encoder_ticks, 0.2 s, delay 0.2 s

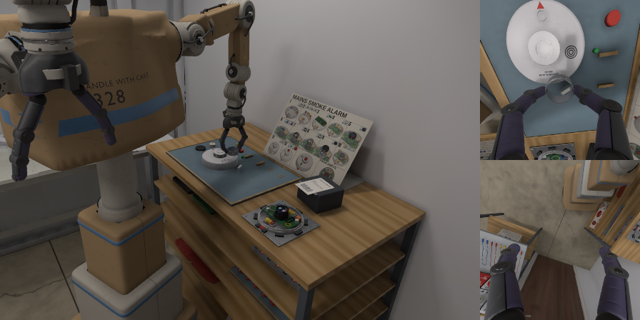R joints 151 41 -115 121 -84 47 72, 291 -287 464, 0 0 -100, 0 100 0, 126, tips 0 -74 146, 0 74 147. L joints 7 107 -92 119 -5 -13 -25, 32 539 93, 0 0 -100, 44 90 0, 41, tips 0 28 146, 0 -29 146. Torso joints 676. Base. Camera 763 -556 707, -48 75 -45, 83 55 5
3762,2510,743,3420,1090,2579,2871,126,0,-74,146,0,74,147,2128,3265,1003,3405,1988,1905,1759,41,0,28,146,0,-29,146,676,0,0,2048

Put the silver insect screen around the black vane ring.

3762,2511,743,3420,1090,2579,2871,126,0,-74,146,0,74,147,2216,3146,1286,3450,1591,1822,1990,26,0,17,143,0,-11,141,676,0,0,2048
